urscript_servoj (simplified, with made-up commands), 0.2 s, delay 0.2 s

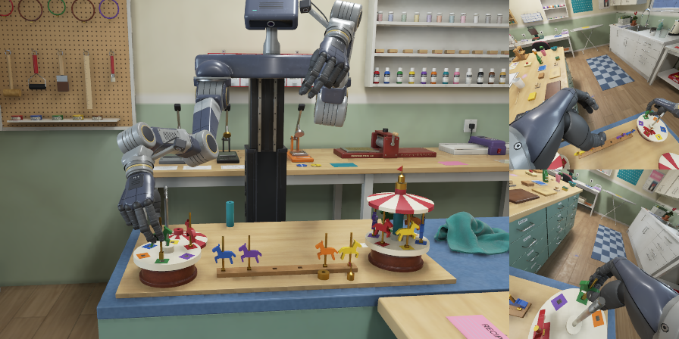R joints 11 66 26 37 4 -65 -17, 741 -335 130, 10 28 -95, 99 -14 6, 3, tips 14 38 124, 23 56 125, 6 56 125, -10 43 56, -22 42 51. L joints -15 89 6 51 9 -96 27, 667 -6 434, 0 -50 -87, -100 0 0, 47, tips 15 -16 125, 24 -78 125, 7 -78 125, -10 -41 66, -21 -39 60. Torso joints 632. Base. Camera 1675 -220 470, -97 10 -21, 10 100 1
right: servoj([0.1947, 1.1451, 0.4483, 0.6418, 0.0777, -1.1350, -0.3029])
right: rq_move(248)
right: set_thumb([0.014, 0.038, 0.124])
right: set_index([0.023, 0.056, 0.125])
right: set_middle([0.006, 0.056, 0.125])
right: set_ring([-0.010, 0.043, 0.056])
right: set_little([-0.022, 0.042, 0.051])
left: servoj([-0.2627, 1.5497, 0.1122, 0.8956, 0.1493, -1.6750, 0.4733])
left: rq_move(131)
left: set_thumb([0.015, -0.016, 0.125])
left: set_index([0.024, -0.078, 0.125])
left: set_middle([0.007, -0.078, 0.125])
left: set_ring([-0.010, -0.041, 0.066])
left: set_little([-0.021, -0.039, 0.060])
set_torso([0.632])
set_base([0.000, 0.000, 0.0000])

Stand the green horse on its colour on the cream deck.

right: servoj([0.1822, 1.1155, 0.4530, 0.6745, 0.0781, -1.1168, -0.2885])
right: rq_move(255)
right: set_thumb([0.017, 0.057, 0.117])
right: set_index([0.022, 0.046, 0.121])
right: set_middle([0.005, 0.047, 0.120])
right: set_ring([-0.010, 0.043, 0.055])
right: set_little([-0.021, 0.041, 0.051])
left: rq_move(130)
left: set_index([0.024, -0.078, 0.126])
left: set_ring([-0.010, -0.040, 0.066])
set_base([0.000, 0.000, 0.0002])
